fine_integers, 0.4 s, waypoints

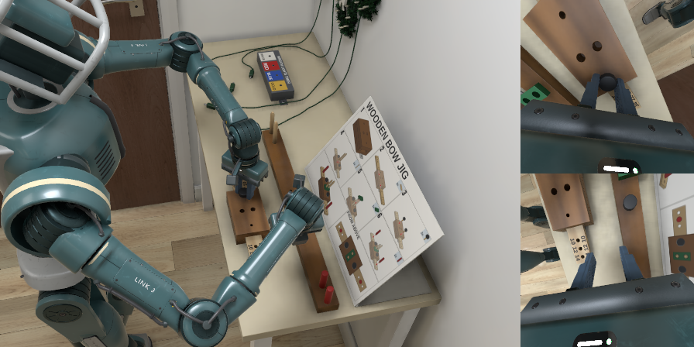R 507 -145 113, 0 35 -94, 100 0 0, 40. L 439 49 59, 0 0 -100, -70 71 0, 26. Base. Camera 244 -873 1185, 16 65 -75, 98 -21 3
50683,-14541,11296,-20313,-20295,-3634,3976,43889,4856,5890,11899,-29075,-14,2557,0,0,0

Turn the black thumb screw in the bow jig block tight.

50667,-14550,11262,-20288,-20261,-3450,3976,43745,4567,5811,-1899,-31289,87,0,0,-48,7
